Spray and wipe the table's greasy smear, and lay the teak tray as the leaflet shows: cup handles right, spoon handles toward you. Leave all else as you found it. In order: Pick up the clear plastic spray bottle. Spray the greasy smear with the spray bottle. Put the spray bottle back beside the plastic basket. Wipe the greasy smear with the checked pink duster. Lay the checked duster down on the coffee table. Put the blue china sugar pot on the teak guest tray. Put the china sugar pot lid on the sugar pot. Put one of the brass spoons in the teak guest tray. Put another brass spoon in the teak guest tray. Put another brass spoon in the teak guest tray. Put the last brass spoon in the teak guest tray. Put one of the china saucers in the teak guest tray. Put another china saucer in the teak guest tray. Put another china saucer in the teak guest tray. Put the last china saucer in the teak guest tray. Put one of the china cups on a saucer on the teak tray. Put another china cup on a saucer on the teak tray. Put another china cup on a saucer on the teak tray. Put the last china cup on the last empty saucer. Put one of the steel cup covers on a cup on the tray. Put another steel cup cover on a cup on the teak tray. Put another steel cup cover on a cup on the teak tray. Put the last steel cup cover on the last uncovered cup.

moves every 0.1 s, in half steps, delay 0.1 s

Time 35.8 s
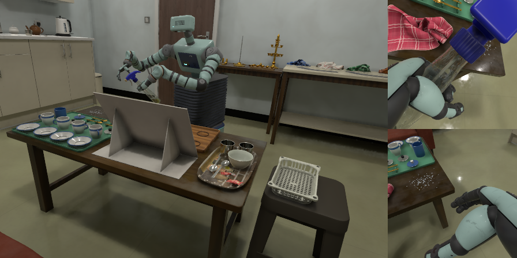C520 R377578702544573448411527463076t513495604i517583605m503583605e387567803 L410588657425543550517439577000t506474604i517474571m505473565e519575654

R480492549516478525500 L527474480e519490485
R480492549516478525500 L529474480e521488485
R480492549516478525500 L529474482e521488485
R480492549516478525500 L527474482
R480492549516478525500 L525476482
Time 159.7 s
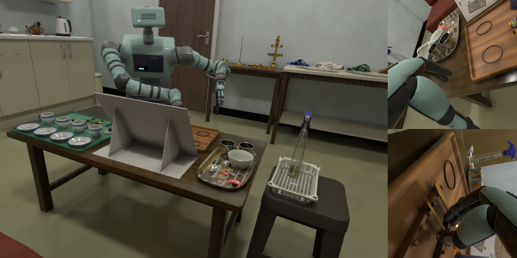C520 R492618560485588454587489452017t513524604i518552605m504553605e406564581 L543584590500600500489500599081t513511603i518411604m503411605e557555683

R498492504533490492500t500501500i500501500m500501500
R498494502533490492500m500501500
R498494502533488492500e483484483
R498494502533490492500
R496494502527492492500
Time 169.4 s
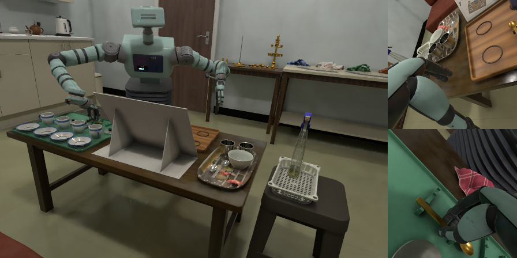C520 R366620571502600505540495591006t513529605i518548606m504547606e314542592 L543584589500600500489500599081t513511603i518411604m503411605e557555683

Ri500500499m500497499
Rt500505499m500498499
Ri500499499
hold
hold
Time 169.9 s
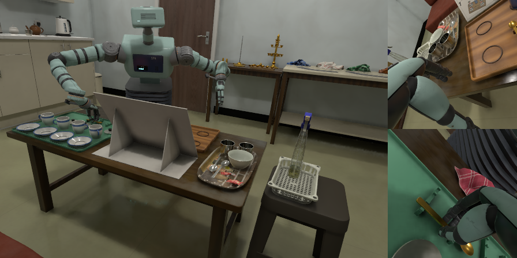C520 R366620571502600505540495591006t513530605i518548605m504548606e314542592 L543584589500600500489500599081t513511603i518411604m503411605e557555683

R500486502
R500472502
R504454502
R510442501500502500500
R524446500500510500500
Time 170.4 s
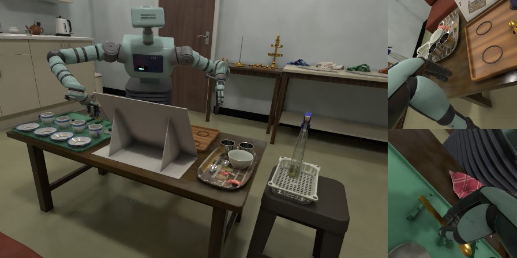C520 R366613571502600504541495591006t513530605i518549605m504548606e313539593 L543584589500600500489500599081t513511603i518411604m503411605e557555683

R544458497500518500500
R566476497500526500500e518502479
R584490496500530500500e526514472
R597496495500534498500e530524470
R601498495498538498500e534526468
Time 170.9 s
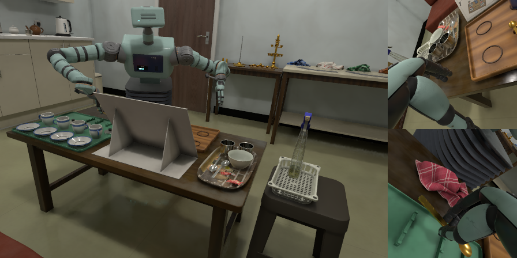C520 R383606570502600504559496580006t513530605i518549605m504548606e316537589 L543584589500600500489500599081t513511603i518411604m503411605e557555683

R599496495498538500500
R599496495498538500500
R601498495498538500500
R601498495498538498500
R601496495498538498500
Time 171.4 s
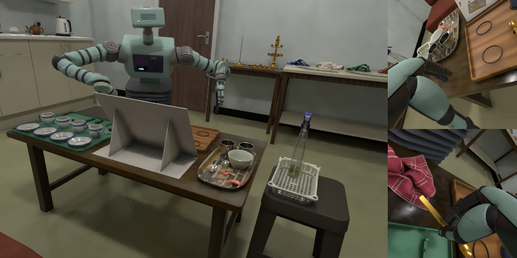C520 R411606568502600502584497555006t513530605i518549605m504548606e326543580 L543584589500600500489500599081t513511603i518411604m503411605e557555683

R601496495498538500500
R601498495498538500500e569508465
R601496495498538500500
R601496495496538500500
R599498495496538500500
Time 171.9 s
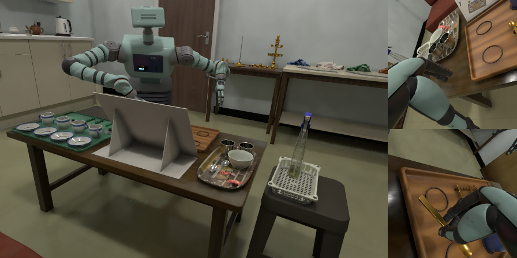C520 R438606566501600501598499522006t513530605i518549605m504548606e344545571 L543584589500600500489500599081t513511603i518411604m503411605e557555683

R599498495498538498500
R601496495498536498500
R601496495498536500500
R599498495498538500500
R593500495498536500500
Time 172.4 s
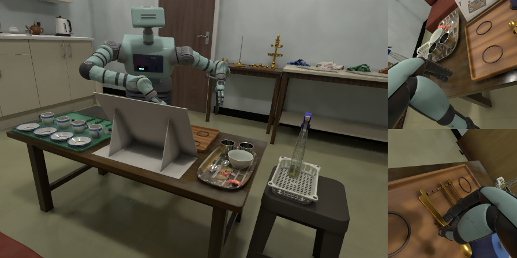C520 R466606564500600501599500488006t513530605i518549605m504548606e368548566 L543584589500600500489500599081t513511603i518411604m503411605e557555683

R583506496498532500500
R562522498498526500500
R542538499496518500500
R522540500
R506532500498502498500
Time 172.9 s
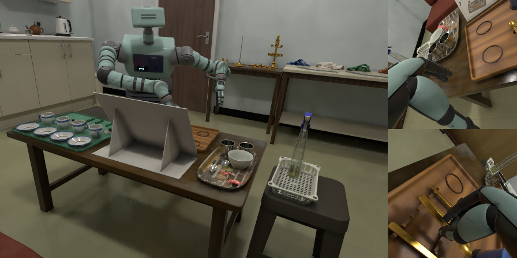C520 R484612562499600501594501465006t513530605i518549605m504548606e388554569 L543584589500600500489500599081t513511603i518411604m503411605e557555683

R500516500
hold
hold
hold
R496500502496496502500
R496502504494492502500
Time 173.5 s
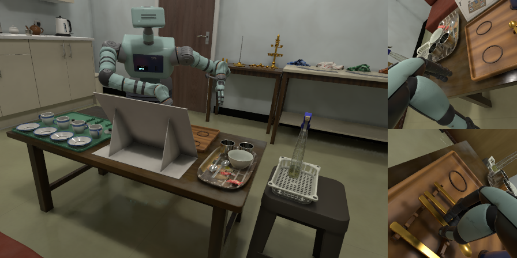C520 R484616562500600500593500464006t513530605i518549605m504548606e390557571 L543584589500600500489500599081t513511603i518411604m503411605e557555683

R496502504494492502500
R496504504494492502500
R498508502
R498510502
hold
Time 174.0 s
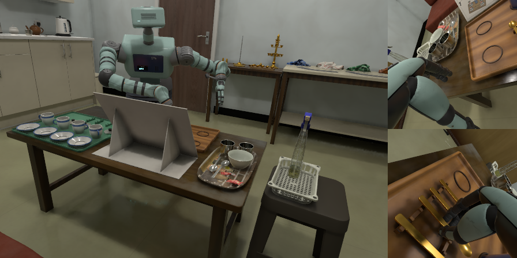C520 R484618562499600495596500471006t513530605i518549605m504548606e390558571 L543584589500600500489500599081t513511603i518411604m503411605e557555683

hold
hold
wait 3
R496496500
hold
hold
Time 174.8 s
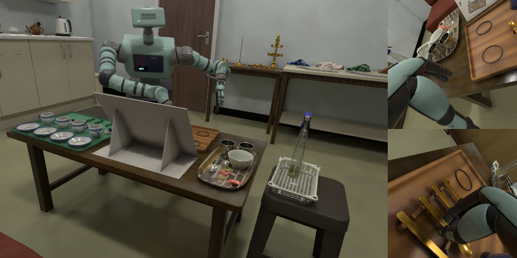C520 R483619562499600495596500471006t513530605i518549605m504548606e389558571 L543584589500600500489500599081t513511603i518411604m503411605e557555683

hold
Rt500502500m500499500
Rt501500500i500499500m500499500
Rt500499500i500501500m500501500
Rt500498500i500502500m500502500
Rt500498500i500503500m500503500
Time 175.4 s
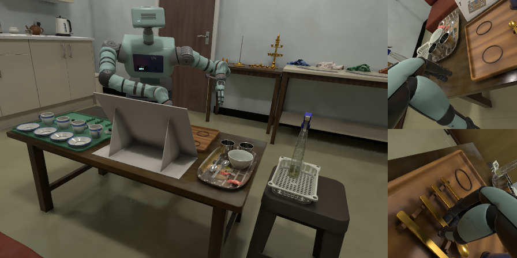C520 R483619562499600495596500471008t513528605i518549605m504548606e389558571 L543584589500600500489500599081t513511603i518411604m503411605e557555683

Rt500497500i500504500m500503500
Rt500494499i500506500m500507499
Ri500504500
Rt500497500
Ri500501500
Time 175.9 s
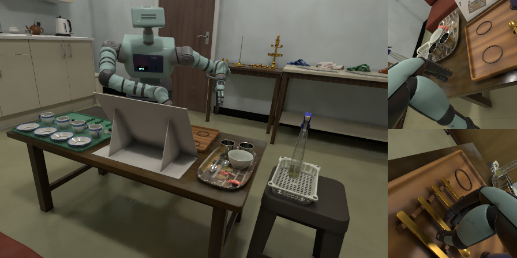C520 R483619562499600495596500471020t513523604i518555605m504556605e389558571 L543584589500600500489500599081t513511603i518411604m503411605e557555683

R500486502
R498466502
R494446502
R488432499e489458481
R472436492
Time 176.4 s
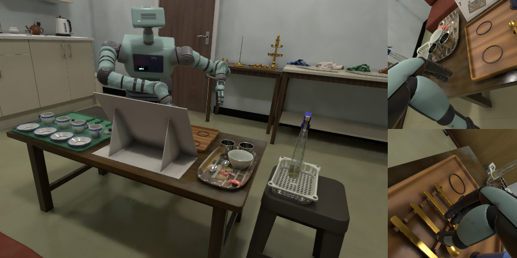C520 R483611562499600495596500470022t513522605i518556605m504557605e388555569 L543584589500600500489500599081t513511603i518411604m503411605e557555683

R453454485
R431472477
R412486470
R400496465502502502500
R396498465502504502500
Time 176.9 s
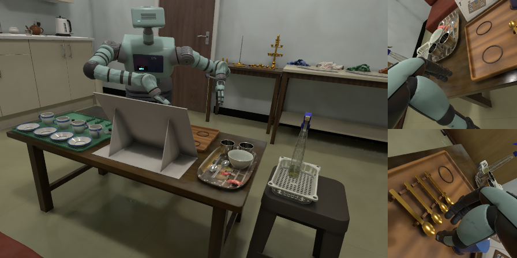C520 R466602556499600495595499470022t513522605i518556605m504557605e373547565 L543584589500600500489500599081t513511603i518411604m503411605e557555683

R396498465500504500500
R398498465500504500500
R398500465502504502500
R398500465502506502500e422476523
R396498465500508500500e424474527
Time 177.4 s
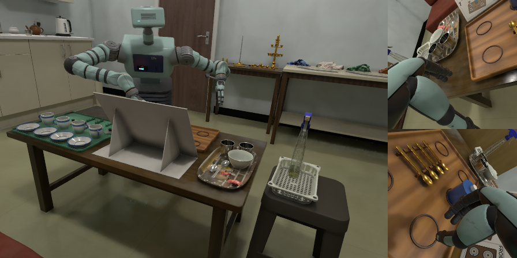C520 R438602546498600495594500466022t513522605i518556605m504557605e348544569 L543584589500600500489500599081t513511603i518411604m503411605e557555684

R398498467500508500500
R398498469502508500500
R396498471502508500500
R396496475500508500500
R395498476500510500500
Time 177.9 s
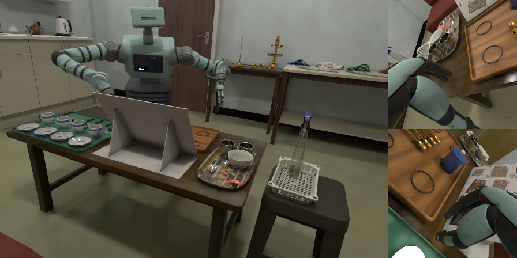C520 R409602538499600496591500459022t513522605i518556605m504557605e327537578 L543584589500600500489500599081t513511603i518411604m503411605e557555684

R395498480502512500500
R395498482502512500500
R395498486500512500500
R394498490500514502500
R392498494502514502500
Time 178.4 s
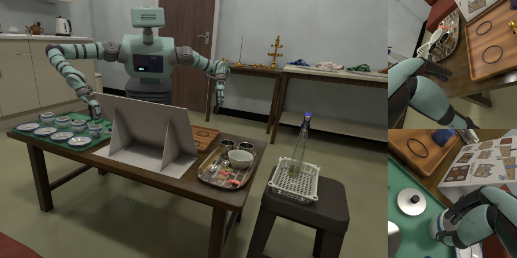C520 R380602533499600497586499449022t513522605i518556605m504557605e313531591 L543584589500600500489500599081t513511603i518411604m503411605e557555683

R394498496502514500500
R394498498502516500500
R394496500500516500500
R394496502500516500500
R393498504502518500500
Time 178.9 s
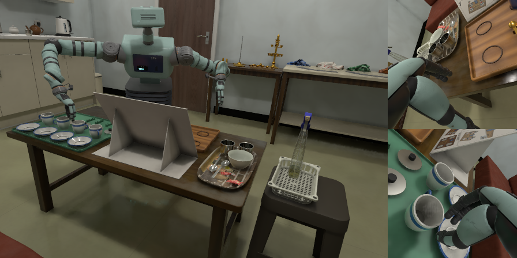C520 R351602532499600498578500437022t513522605i518556605m504557605e305525604 L543584589500600500489500599081t513511603i518411604m503411605e557555683

R393498504502518500500
R393498504500518500500e491488517
R393498504500520498500e495490516
R393498504500520498500e497496508
R396498503502520500500e498504504
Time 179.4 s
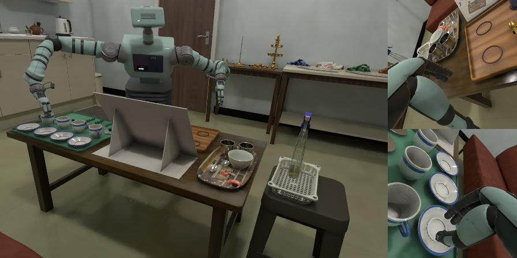C520 R321602533500600499565499424022t513522605i518556605m504557605e302520611 L543584589500600500489500599081t513511603i518411604m503411605e557555683

R404498503502520500500e496514506
R419506504500518500500e493528508
R440520504500514500500e496540504
R464530503500508500500e498542502
R484530503500504502500e498542498
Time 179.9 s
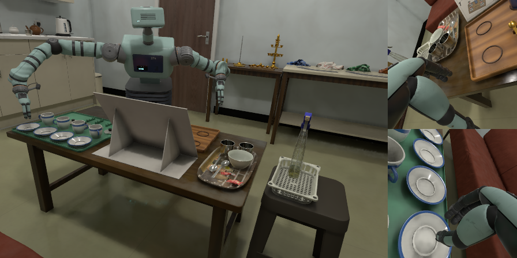C520 R299606534501600500553500415022t513522605i518556605m504557605e301525613 L543584589500600500489500599081t513511603i518411604m503411605e557555683

R496524504
hold
hold
hold
hold
hold
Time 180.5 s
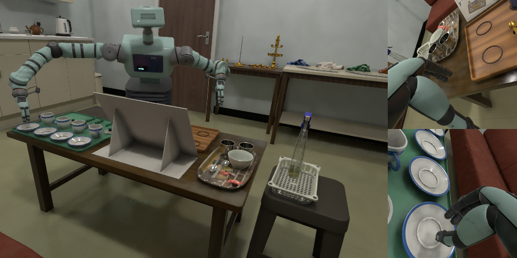C520 R298610534500600500552500415022t513522605i518556605m504557605e301530614 L543584589500600500489500599081t513511603i518411604m503411605e557555683

R502496502
R504496502
R502496502
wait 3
Rt500494501i500509501m500503501
Rt499477501i500527499m500517501
Rt499460494i500542491m500533497
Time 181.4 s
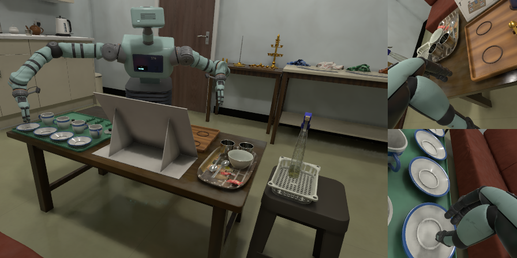C520 R298610534500600500552500415024t513521605i518558606m504557605e301530614 L543584589500600500489500599081t513511603i518411604m503411605e557555683

Rt499457485i500538487m500544488
Rt499468484i500528486m500537485
Rt501483488
Ri500507495
Rt501498497
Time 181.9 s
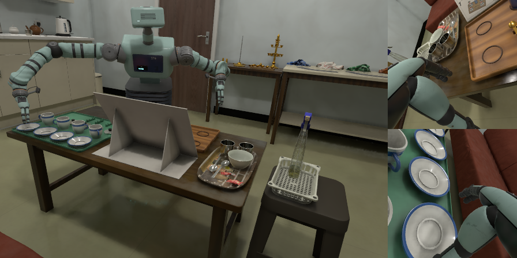C520 R298610534500600500552500415081t512471592i518608592m503608593e301530614 L543584589500600500489500599081t513511603i518411604m503411605e557555683

R500498502t500502501i500496503m500497502
R502504502498500498500t500504504i500494505m500495504
R502514502496500498500t500504504m500495504
R502522502494500498500t500503503i500495504m500496504e500534504
R502528502494500498500t500502502m500496504e500544506
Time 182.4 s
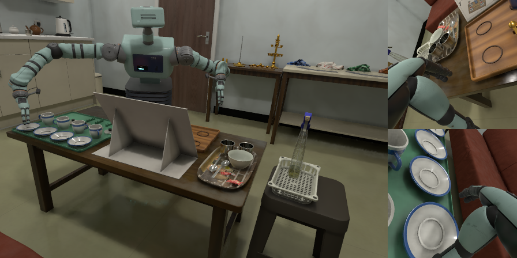C520 R299612534501600499552499415081t513472593i518605594m503606595e301531614 L543584589500600500489500599081t513511603i518411604m503411605e557555683

R502528504t500502501m500497502e502544504
R502526502t500503502m500498501e504540502
R500518502t500501500i500498501m500498500e504532500
R500516502
R500508502t500501501i500499500m500501500
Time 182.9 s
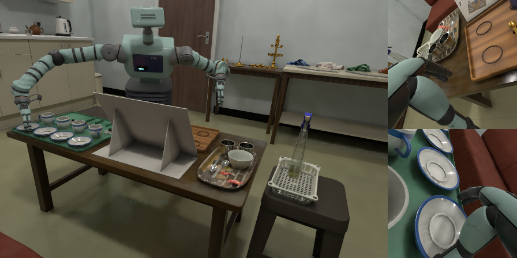C520 R299620534502600497552496415081t513476595i518601597m503602598e301541615 L543584589500600500489500599081t513511603i518411604m503411605e557555683

R502506502t500501500i500499500m500500501
R502502502
Rm500499500
Rt501501501i500502499m500500499
R500500500498500498500
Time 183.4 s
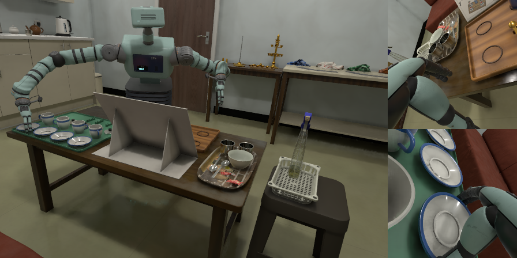C520 R299621534502600497552496415081t512477596i518599597m503601599e301543615 L543584590500600500489500599081t513511603i518411604m503411605e557555683

Rt501501501m500501500
hold
Rt500503502i500498502m500498502
Rt500505503i500496503m500495503
Ri500495503m500495503
Ri500494504m500495503
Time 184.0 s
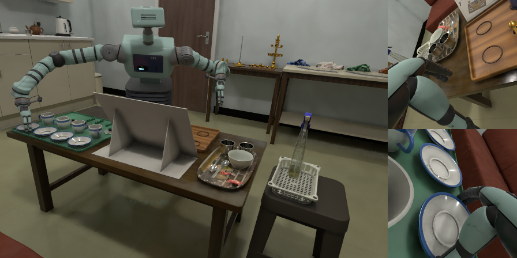C520 R299621534502600497552496415081t513476596i518600598m503600600e301543615 L543584590500600500489500599081t513511603i518411604m503411605e557555683

Ri500495503m500495503
Rt500506503i500494503m500495503
Rt500506503i500493503m500495502
Rt500503502i500499501m500495502
Rt500499499m500495501
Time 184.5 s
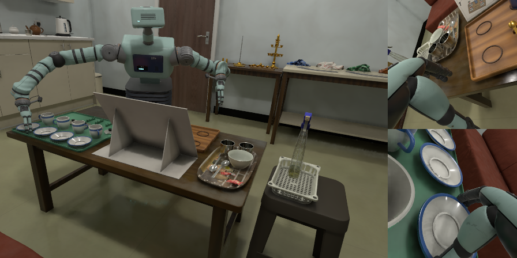C520 R299622534502600497552496415081t513480598i518593602m504592604e301543615 L543584589500600500489500599081t513511603i518411604m503411605e557555683

Rt500499499
Rt500502500i500495502m500499500
Rt500508504i500492503m500499501
Rt499509504m500498501
hold
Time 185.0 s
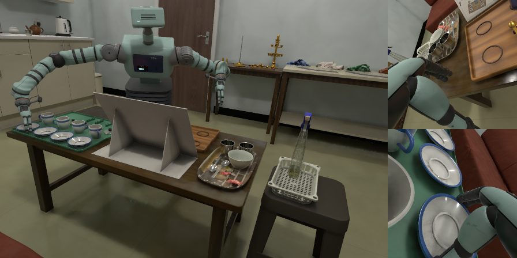C520 R299622534503600496552495415081t513480598i518593602m504588605e301543615 L543584589500600500489500599081t513511603i518411604m503411605e557555683

Rm500497500
Rt499505502
hold
R500498502
R500488502e500506504
R500474502e497500510
R502452502e493484514
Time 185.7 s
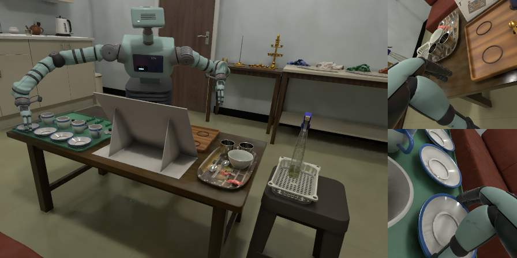C520 R299621534502600496552496415081t513482600i519594602m503589605e301543616 L543584589500600500489500599081t513511603i518411604m503411605e557555683

R504432504500498500500e491472515
R516426507500492500500t499503501i498492503m501495501e491468515
R531430510500486500500e493466518
R555450518502478500500e495482518
R573470523502470500500t500505502i500495502m500498500e497492512
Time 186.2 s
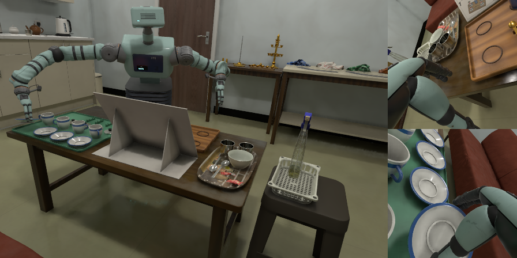C520 R302605535502600496557496418081t512485601i517588604m504586606e299535621 L543584590500600500489500599081t513511603i518411604m503411605e557555683

R584486526500464500500t501506502i501496501m499497500
R588494528500464500500t501504502i501495500m499497499
R559496520502476498500t500503502m500496500
Ri500497499m500495500
R504498502500498498500t500503501i500496500m500495500
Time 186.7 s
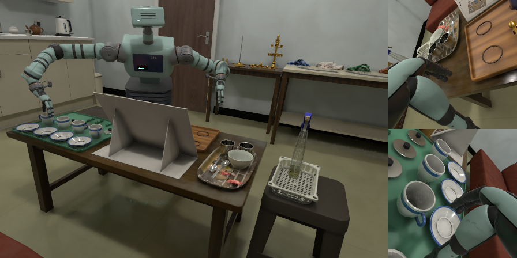C520 R322601540502600498577497436078t513490603i518581606m503581605e298533622 L543584589500600500489500599081t513511603i518411604m503411605e557555683

Rt500503501i500495500m500495500
Rt500504501i500495500m500495500
Rt500506500i500495500m500495500
Ri500495500m500495500
Rt500503500i500495500m500495500
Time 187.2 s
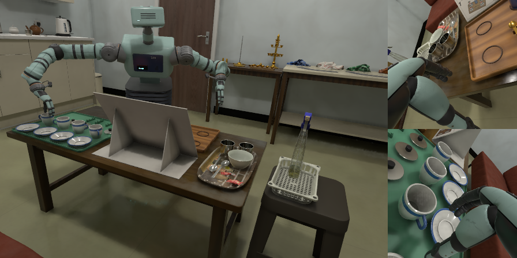C520 R323601540503600498578497437065t513496605i518574605m503573605e298533622 L543584589500600500489500599081t513511603i518411604m503411605e557555683

Rt500504500i500495500m500495500
Rt500505500i500495500m500495500
Ri500495500m500495500
Rt500504500i500495500m500495500
Rt500504500i500495500m500495500
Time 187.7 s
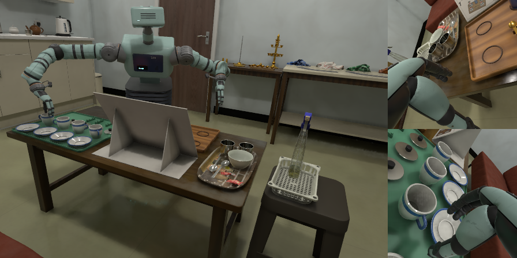C520 R323601540503600498578497437050t513503605i518566605m503566605e298533622 L543584589500600500489500599081t513511603i518411604m503411605e557555683

Rt500504500i500495500m500495500
Rt500504500i500495500m500495500
Rt500505500i500495500m500495500
Rt500505500i500495500m500495500
Rt500505500i500495500m500495500
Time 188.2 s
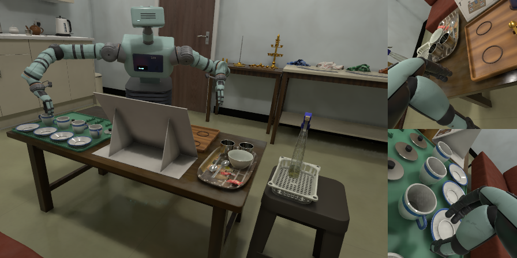C520 R323601540503600498578497437037t513509605i518558605m504558605e298533622 L543584589500600500489500599081t513511603i518411604m503411605e557555683

Rt500505500i500495500m500495500
Rt500506500i500495500m500495500
Rt500506500i500495500m500495500
Rt500506500i500494500m500494500
Rt500506500i500494500m500494500
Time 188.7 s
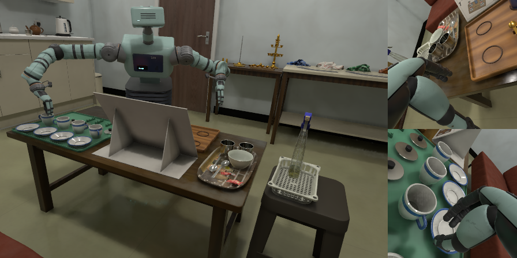C520 R323601540503600498578497437021t513517605i518551606m504550606e298533622 L543584589500600500489500599081t513511603i518411604m503411605e557555683

Rt500506500i500494500m500494500
Rt500507500i500494500m500495500
Rt500507500
R498496502t500504500i500503500m500508500
R484496497500506500500t500496500i500513501m500514500
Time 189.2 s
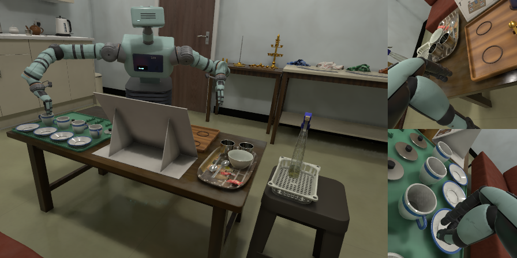C520 R323601540503600498578497437004t513526605i518542606m504542606e298533622 L543584589500600500489500599081t513511603i518411604m503411605e557555683

R467496492500510502500t500489500i500519501m500517500
R447496484502516502500t500484499i500522499m500516499
R431496477502522502500t500482500i500519499m500517500
R427500477502524502500t500481500i500521499m500520500
R433506479502522502500t500484500i500520499m500520500
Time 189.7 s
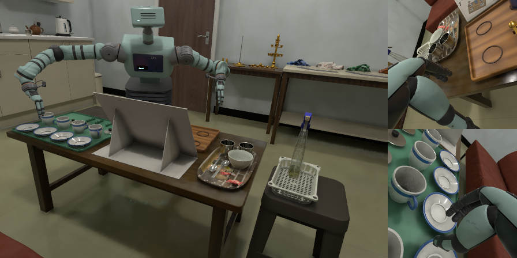C520 R311601536502600499570498428040t513512605i518565606m503565605e299535621 L543584589500600500489500599081t513511603i518411604m503411605e556555683

R449518484500516504500t500482498i500515499m500519499
R467530490500510504500t500482495i500517495m500518496
R484530495500506502500t500483493i500517492m500515494
R494524500t501487493m500512494
R500512504t500493495
